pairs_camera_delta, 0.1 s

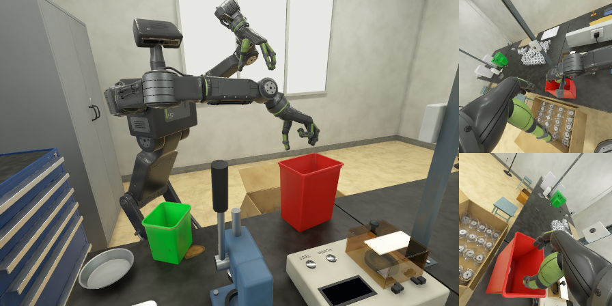R 237 -31 748, 18 93 31, 97 -22 10, 70, tips 15 4 124, 23 89 125, 6 90 126, -10 40 66, -21 39 60. L 92 -309 796, 5 94 34, -87 -13 47, 96, tips 15 12 123, 21 -106 124, 4 -106 125, -13 -107 122, -28 -104 102. Camera 1300, -5 -94 -33

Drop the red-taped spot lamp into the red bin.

R: position x=-44 y=-17 z=+1 rotation rx=+0.2 ry=-0.4 rz=+0.4 grip=+1 thumb thumb_x=+0 thumb_y=-1 thumb_z=+0 index index_x=+0 index_y=+0 index_z=+0 middle middle_x=+0 middle_y=+0 middle_z=+0 ring ring_x=+0 ring_y=+0 ring_z=+0 little little_x=-1 little_y=+0 little_z=+0 | L: position x=-1 y=+0 z=+0 rotation rx=+0.1 ry=+0.0 rz=+0.0
